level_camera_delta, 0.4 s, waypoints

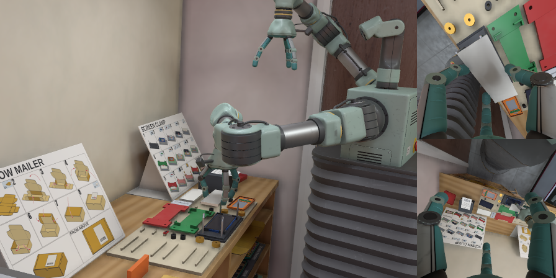R 244 65 1637, 0 100 0, -53 0 -85, 142, tips 0 -82 147, 71 41 147, -71 41 147. L 62 458 1383, -1 100 0, -94 -1 33, 71, tips 0 45 146, 36 -22 147, -37 -21 147. Base. Camera 577, 1 20 98, 100 -6 0

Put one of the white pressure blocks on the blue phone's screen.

R500500499 L519557511500500499485t500494499i497503499m502504500 B500500500
